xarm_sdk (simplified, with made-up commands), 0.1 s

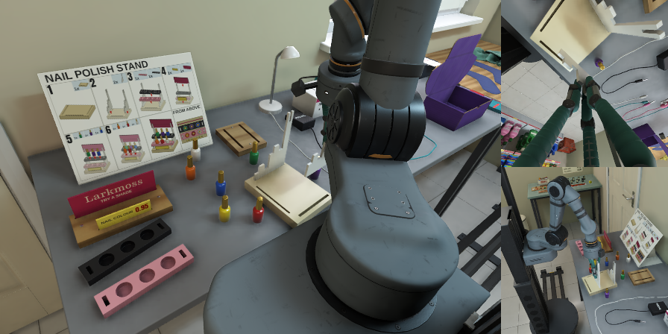R 356 -270 166, 2 -17 -99, 99 14 0, 11. Base. Camera -16 258 582, 61 -47 -64, -56 -82 8
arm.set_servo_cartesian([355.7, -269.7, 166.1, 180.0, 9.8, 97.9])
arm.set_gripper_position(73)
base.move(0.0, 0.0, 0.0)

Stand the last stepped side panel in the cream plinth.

arm.set_servo_cartesian([344.9, -264.7, 163.0, 179.8, 9.5, 98.0])
arm.set_gripper_position(1)
base.move(0.0, -0.3, 0.0)
